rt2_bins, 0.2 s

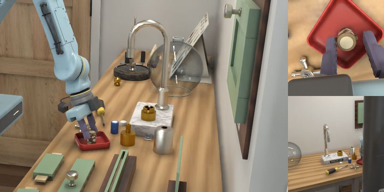R 525 -123 882, 37 -9 -92, -25 -97 -1, 36. Base. Camera 791 -1356 1415, -9 94 -32, 99 12 6

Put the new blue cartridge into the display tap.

0 128 129 133 128 128 128 126 128 128 128
